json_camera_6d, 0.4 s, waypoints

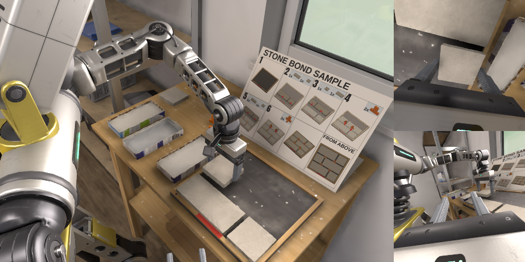R -21 250 597, -15 -77 62, 99 -10 12, 52. L 77 105 892, 0 75 66, -67 -49 55, 90. Base. Camera 726, 0 -75 -66
{"right": {"position": [-0.021, 0.250, 0.597], "rotation": [0.026, -0.634, -0.773, 0.988, -0.100, 0.115], "gripper": 0.052}, "left": {"position": [0.077, 0.105, 0.892], "rotation": [-0.739, 0.445, -0.506, -0.674, -0.488, 0.555], "gripper": 0.090}, "base": [0.000, 0.000, 0.000]}

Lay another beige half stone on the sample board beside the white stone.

{"right": {"position": [-0.021, 0.250, 0.597], "rotation": [0.026, -0.634, -0.773, 0.988, -0.100, 0.116], "gripper": 0.052}, "left": {"position": [0.077, 0.106, 0.894], "rotation": [-0.743, 0.441, -0.503, -0.669, -0.492, 0.557], "gripper": 0.075}, "base": [0.000, 0.000, 0.000]}
